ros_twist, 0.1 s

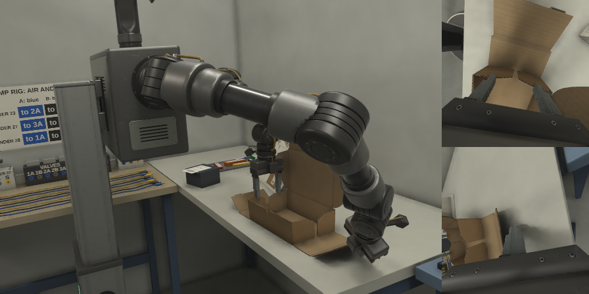R 519 -372 27, 39 55 -74, 5 -82 -57, 0. L 482 44 85, 0 0 -100, 100 7 0, 78. Base. Camera -185 -1114 540, 39 90 -21, 91 -41 -7

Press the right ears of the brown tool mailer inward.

right_twist: {linear: {x: 0.000, y: 0.000, z: 0.000}, angular: {x: 0.00, y: -0.01, z: 0.03}}
right_gripper: {position: 0.000}
left_twist: {linear: {x: 0.000, y: 0.000, z: 0.000}, angular: {x: 0.00, y: 0.00, z: 0.00}}
left_gripper: {position: 0.080}
cmd_vel: {linear: {x: 0.000, y: 0.000}, angular: {z: 0.00}}
